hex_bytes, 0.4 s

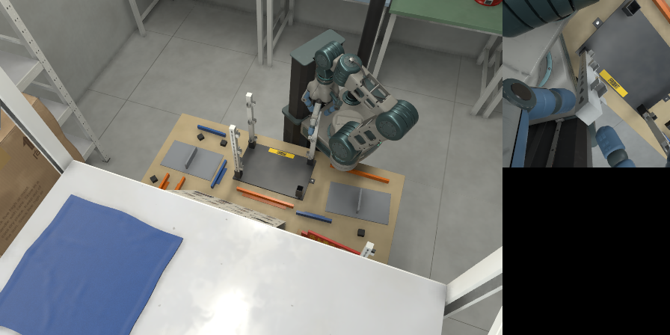R 206 1108 939, -1 100 0, -93 -1 36, 35, tips 0 -27 157, 112 0 147, 0 27 157, -116 0 145. Base. Camera 1481, -4 85 53, 100 4 0

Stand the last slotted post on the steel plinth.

A1E74B70A81180F366CA080080080084B8007CB8008008007DA8007E8800800800
